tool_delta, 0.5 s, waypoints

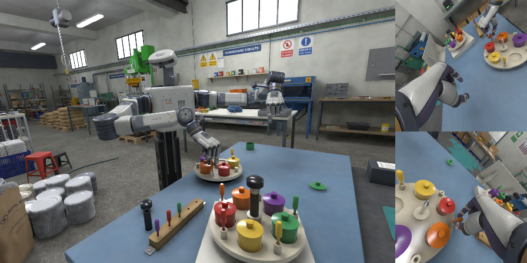R 46 314 749, 4 100 -2, 85 -4 -53, 4, tips 15 31 125, 16 57 126, 7 45 63, -10 43 56, -22 42 51. L 338 177 899, 1 100 -1, 38 0 93, 20, tips 15 -22 124, 15 -72 125, 6 -43 74, -10 -40 66, -21 -39 60. Base. Camera 416, -1 23 97, 100 5 0

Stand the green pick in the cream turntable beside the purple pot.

R500501486500500500517t500490500i499515499m500499510r500499505l501498506 L500500500500500500499t500500500i500500500m500500500r500500500l500500500 B500500500
